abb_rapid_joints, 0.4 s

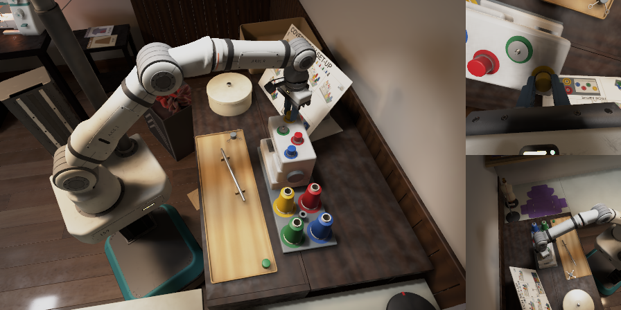R joints -73 45 59 0 76 169, 258 650 1083, 0 0 -100, -99 11 0, 24. Torso joints 537. Base. Camera 721 135 1762, -52 31 -80, 57 82 -5
MoveAbsJ [-73.1,45.4,58.8,0.0,75.9,169.3], vmax, fine, tool0;
g_MoveTo 24.3;
Set_torso [537.2];
Set_base [0.0,0.0,0.0];

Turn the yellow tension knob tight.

MoveAbsJ [-73.1,45.5,58.6,0.0,76.0,166.5], vmax, fine, tool0;
g_MoveTo 39.3;
Set_base [0.1,0.0,0.0];
